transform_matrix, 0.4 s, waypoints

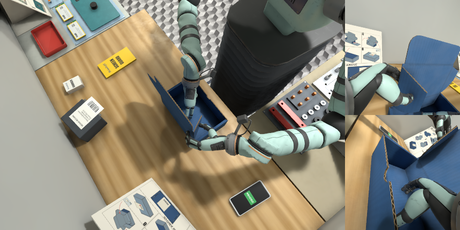R 439 97 13, 1 1 -100, 64 77 1, 75, tips 12 -6 104, 18 81 105, 3 82 104. L 498 217 164, 9 -84 -53, -99 -10 0, 36, tips 11 -16 104, 18 -64 105, 3 -66 105. Base. Camera 616 355 841, -11 -30 -95, -88 48 -5
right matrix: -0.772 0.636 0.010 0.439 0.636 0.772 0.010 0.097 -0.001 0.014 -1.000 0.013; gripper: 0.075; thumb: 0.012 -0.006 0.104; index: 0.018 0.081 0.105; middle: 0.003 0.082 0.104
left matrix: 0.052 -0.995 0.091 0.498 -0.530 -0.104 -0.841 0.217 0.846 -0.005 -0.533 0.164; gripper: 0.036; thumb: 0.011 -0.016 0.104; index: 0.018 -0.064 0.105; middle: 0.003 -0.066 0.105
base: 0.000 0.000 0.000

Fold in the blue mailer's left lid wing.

right matrix: -0.773 0.635 -0.001 0.439 0.635 0.773 -0.002 0.096 0.000 -0.003 -1.000 0.001; gripper: 0.073; thumb: 0.013 -0.003 0.104; index: 0.018 0.082 0.105; middle: 0.003 0.082 0.105
left matrix: 0.054 -0.994 0.091 0.507 -0.529 -0.106 -0.842 0.201 0.847 -0.003 -0.532 0.163; gripper: 0.000; thumb: 0.015 -0.044 0.097; index: 0.017 -0.041 0.099; middle: 0.003 -0.051 0.102
